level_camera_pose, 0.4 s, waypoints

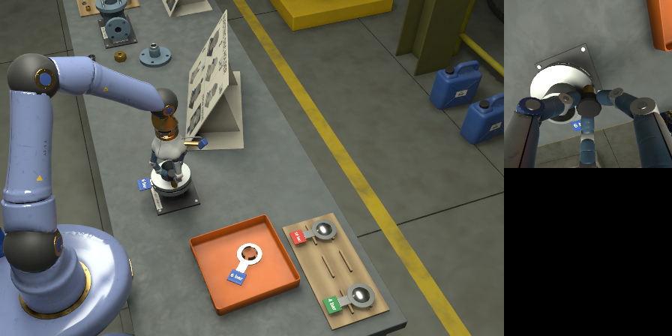R -222 1079 995, -1 100 0, -52 -1 -85, 25, tips 0 -19 146, 18 10 146, -20 11 146. Base. Camera 1222, 0 73 68, 100 0 0
R445770499499600500448499415025t500500500i500500500m500500500 B500500500

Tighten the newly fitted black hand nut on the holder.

R445770499499600500448499415032t500496500i504502500m498501500
